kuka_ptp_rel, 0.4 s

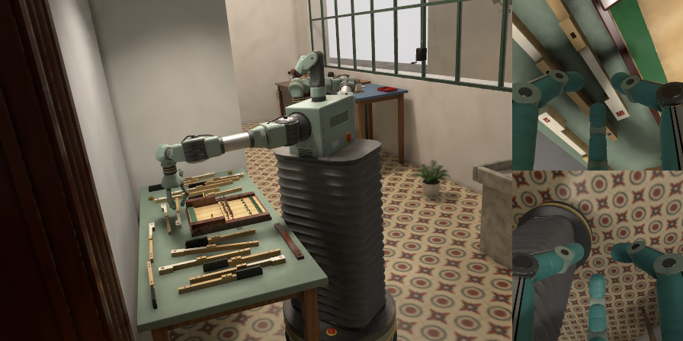R joints 111 69 -98 126 -116 116 -40, 370 -330 221, 0 0 -100, -53 -85 0, 32, tips 0 -24 147, 20 12 147, -21 12 146. L joints 91 62 -104 81 -115 92 -136, 508 467 74, 0 0 -100, -60 -80 0, 31, tips 0 24 147, 21 -12 146, -21 -12 146. Torso joints 350. Base. Camera -959 1521 771, 64 -70 -31, -76 -64 -12

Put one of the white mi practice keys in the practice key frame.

R: GRIP(31.8)
L: PTP_REL {A1 -2.09, A2 -1.23, A3 0.31, A4 -1.98, A5 0.57, A6 -2.06, A7 0.20}
